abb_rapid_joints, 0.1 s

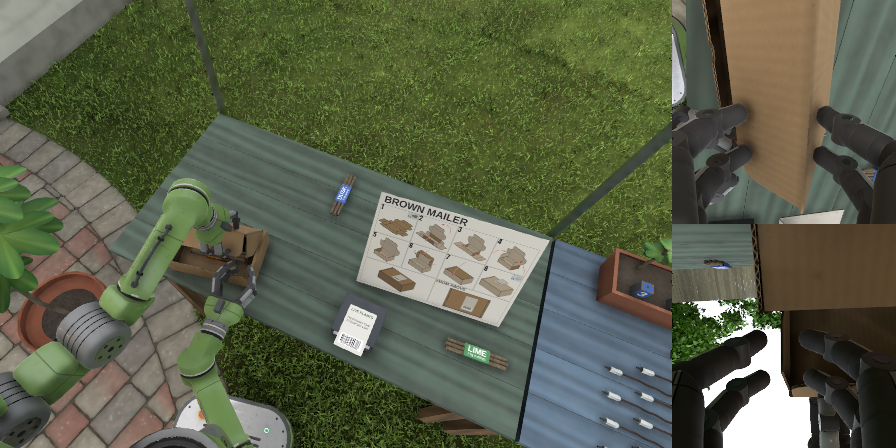R joints -46 -32 30 89 -73 -58 19, 498 -40 119, 100 -6 -7, 7 100 3, 23, tips 18 -20 147, 18 19 146, -18 24 147, -18 -20 147. L joints -23 2 69 49 47 -137 -107, 556 15 183, 21 0 -98, 98 -1 21, 51, tips 18 32 147, 18 -36 147, -18 -34 146, -18 33 147. Torso joints 778. Base. Camera 175 -336 1079, 48 8 -88, 22 -97 3
T_ROB_R: MoveAbsJ [-46.0,-32.5,30.2,88.5,-72.6,-57.9,18.6], vmax, fine, tool0;
T_ROB_R: g_MoveTo 23.4;
T_ROB_R: Set_thumb [18.2,-19.9,146.5];
T_ROB_R: Set_index [18.4,19.5,146.4];
T_ROB_R: Set_middle [-18.4,23.7,147.1];
T_ROB_R: Set_ring [-18.4,-19.7,146.7];
T_ROB_L: MoveAbsJ [-23.3,1.6,68.7,48.6,47.3,-137.4,-107.4], vmax, fine, tool0;
T_ROB_L: g_MoveTo 51.4;
T_ROB_L: Set_thumb [18.4,31.8,146.6];
T_ROB_L: Set_index [18.4,-35.6,146.5];
T_ROB_L: Set_middle [-18.4,-34.0,146.2];
T_ROB_L: Set_ring [-18.4,32.6,146.6];
Set_torso [778.0];
Set_base [0.0,0.0,0.0];

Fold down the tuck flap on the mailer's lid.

T_ROB_R: MoveAbsJ [-46.4,-36.0,30.2,91.7,-70.3,-64.0,20.8], vmax, fine, tool0;
T_ROB_R: g_MoveTo 23.3;
T_ROB_R: Set_thumb [18.2,-19.9,146.7];
T_ROB_R: Set_index [18.4,19.4,146.6];
T_ROB_R: Set_middle [-18.4,20.1,146.6];
T_ROB_R: Set_ring [-18.4,-20.3,145.9];
T_ROB_L: MoveAbsJ [-23.1,1.9,68.2,48.5,47.0,-137.1,-107.7], vmax, fine, tool0;
T_ROB_L: Set_thumb [18.4,31.7,145.6];
T_ROB_L: Set_index [18.4,-35.8,146.5];
T_ROB_L: Set_middle [-18.4,-32.8,146.2];
T_ROB_L: Set_ring [-18.4,31.4,146.6];
